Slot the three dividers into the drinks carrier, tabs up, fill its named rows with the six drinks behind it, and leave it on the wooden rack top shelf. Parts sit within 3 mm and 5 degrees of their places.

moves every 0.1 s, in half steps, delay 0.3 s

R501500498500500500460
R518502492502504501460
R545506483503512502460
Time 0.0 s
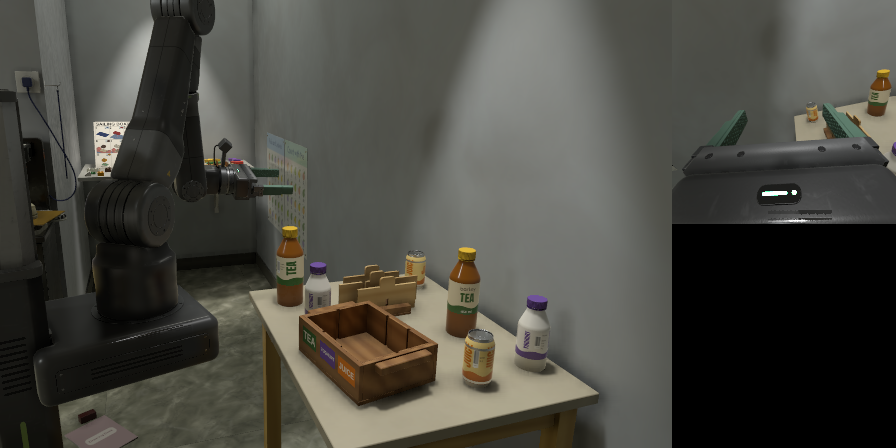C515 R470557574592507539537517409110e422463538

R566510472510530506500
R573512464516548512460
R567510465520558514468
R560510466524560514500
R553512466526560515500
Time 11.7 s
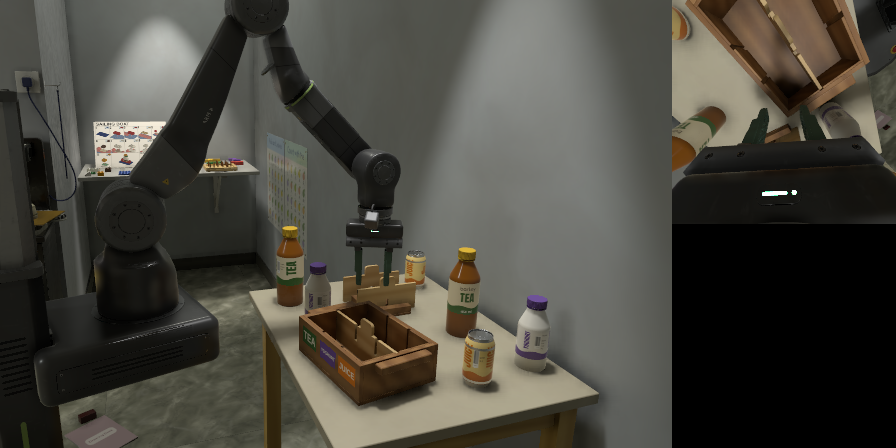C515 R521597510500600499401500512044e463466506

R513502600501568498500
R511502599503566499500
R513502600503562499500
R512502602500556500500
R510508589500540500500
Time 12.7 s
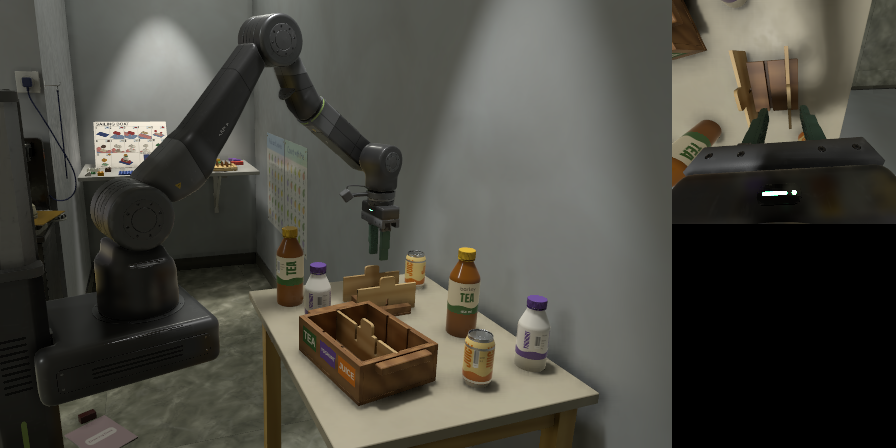C515 R528601562500600499462501593044e466479533

R498498499
R498508499500500500480
R501526498
R501542498
R498548499
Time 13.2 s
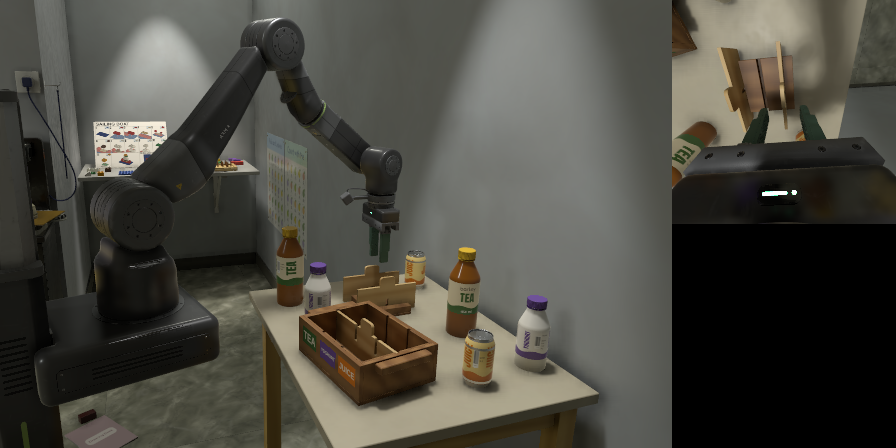C515 R528602563500600500463500593044e467480534

R497544498
R498534499
R499522497
hold
R498500499
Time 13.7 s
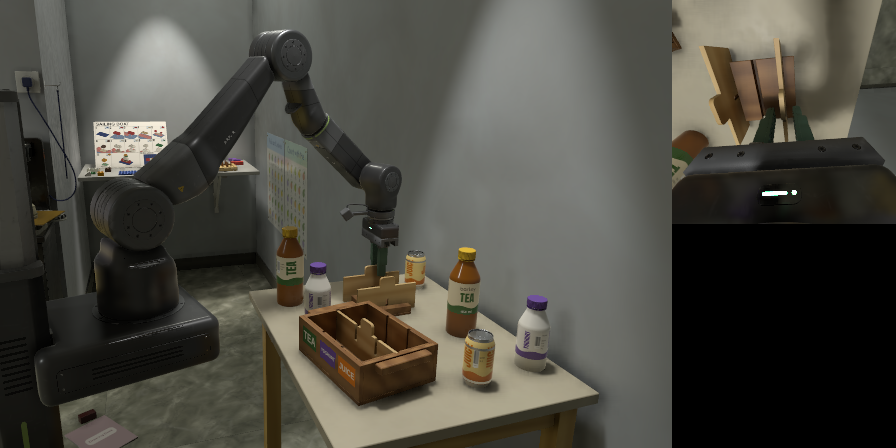C515 R528613563500600500463500593024e471486537

R498498499500500500476
hold
hold
hold
hold
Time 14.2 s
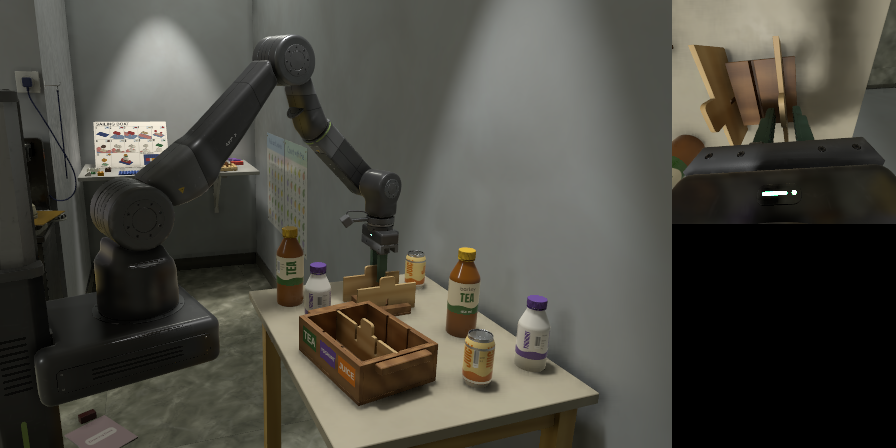C515 R528616563500600500463500593024e472487538

hold
R498496499
R498478499
R498454499
R499432497
R501420494500498500500
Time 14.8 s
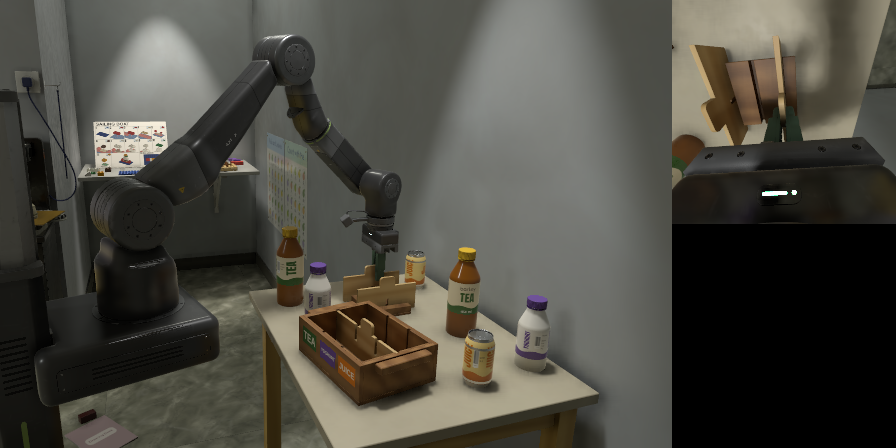C515 R528615563500600500463500593005e472487538

R507414476500496500500
R511418453500494500500
R515440428500494500500
R516468407500494500500
R512492398500494500500
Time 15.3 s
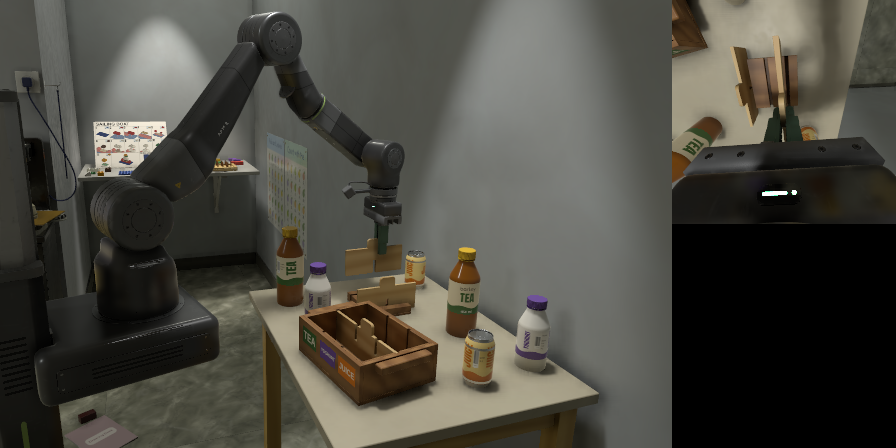C515 R529595560500600500461500592005e466478531

R506502396500494500500
R497506396498494499500
R489506396498494499500
R480506397500494500500
R471506399499494502500
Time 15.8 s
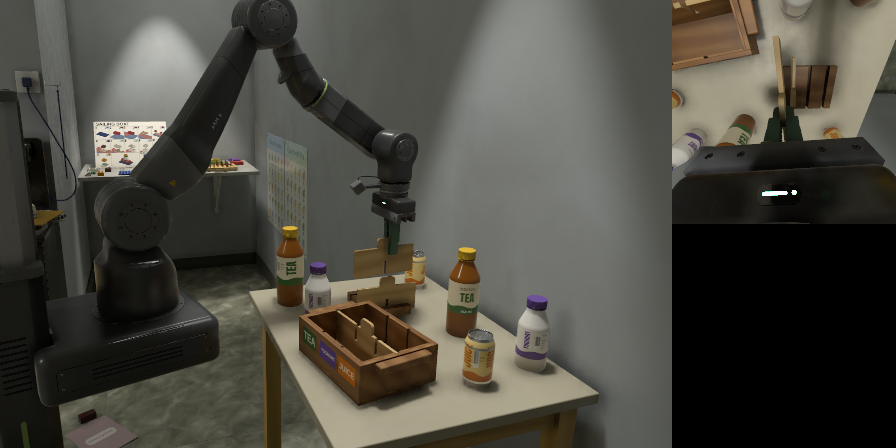C515 R532590534500600501456500590005e465470517

R465506402497494501500
R458506406498494499500
R451504410
R448506418500498500500
R462516443
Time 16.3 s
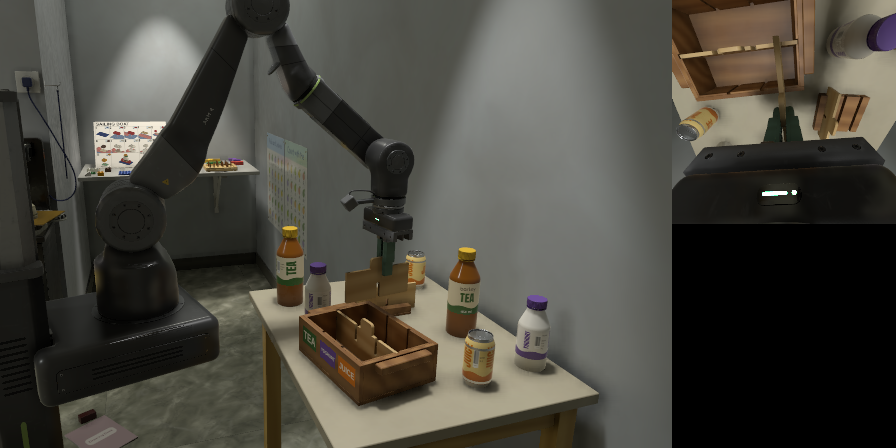C515 R525592506500600500451500587005e463466504

R479526469
R491518488
hold
R497498501
hold
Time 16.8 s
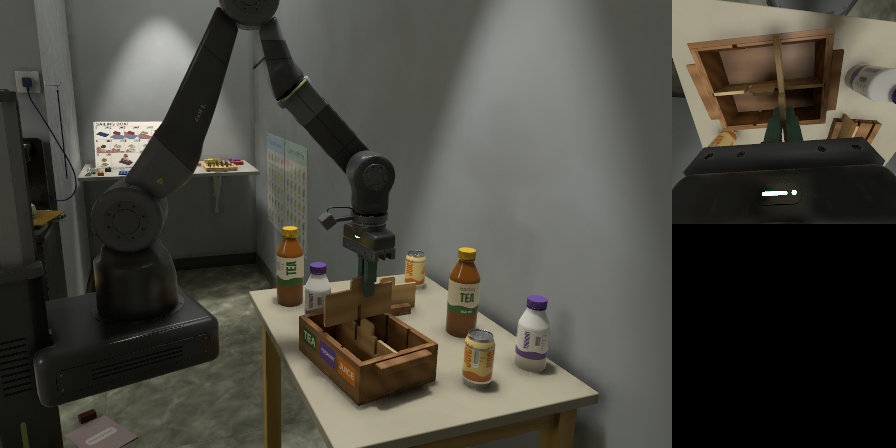C515 R516597490500600500449500586005e461463496

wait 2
R497500501
R497504501
R497508501
R498508499
R498506499
R497506501
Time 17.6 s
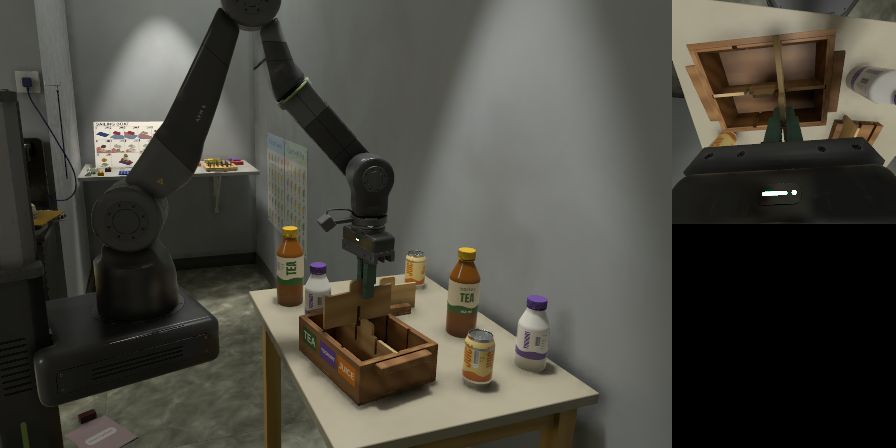C515 R516597490500600500449500586005e462464496

R497508501
R497508501
R498504499
hold
hold
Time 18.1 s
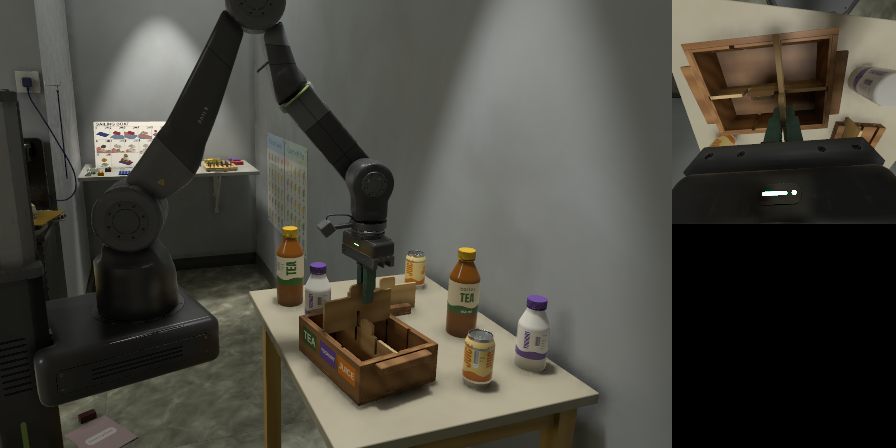C515 R516600490500600500449500586005e464465497

R497500501
hold
R497508501
R498524499
R498538499
R497542501
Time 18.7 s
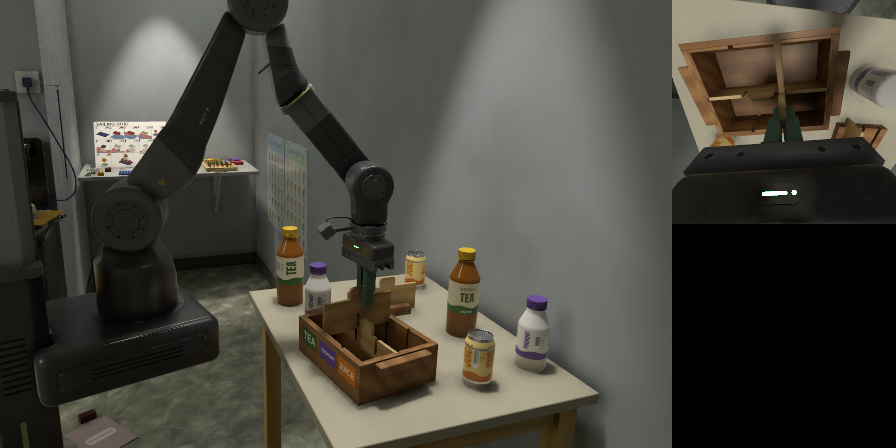C515 R516601490500600500449500586005e465465497

R497540501
R498534499
R500526500
R497518501
R497510501
